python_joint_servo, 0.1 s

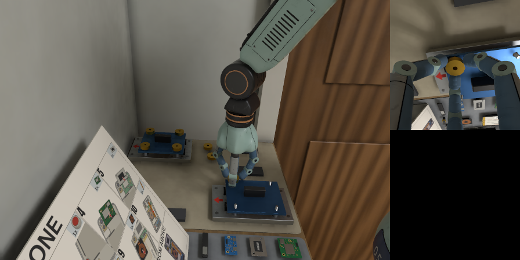R joints 23 23 118 5 33 -169, 378 -168 55, 0 0 -100, -79 62 0, 26, tips 0 -20 147, 19 11 147, -18 10 147. Torso joints 278. Base. Camera 448 419 519, 4 -86 -50, -100 -5 2
arm.servo_j([0.402, 0.396, 2.053, 0.095, 0.574, -2.956])
arm.gripper.move(0.026)
arm.move_thumb(0.000, -0.020, 0.147)
arm.move_index(0.019, 0.011, 0.147)
arm.move_middle(-0.018, 0.010, 0.147)
torso.move(0.278)
base.move(0.000, 0.000, 0.000)

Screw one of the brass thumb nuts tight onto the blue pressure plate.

arm.servo_j([0.401, 0.394, 2.057, 0.095, 0.572, -2.895])
arm.gripper.move(0.010)
arm.move_thumb(0.000, -0.020, 0.146)
arm.move_index(0.014, 0.008, 0.146)
arm.move_middle(-0.018, 0.011, 0.147)
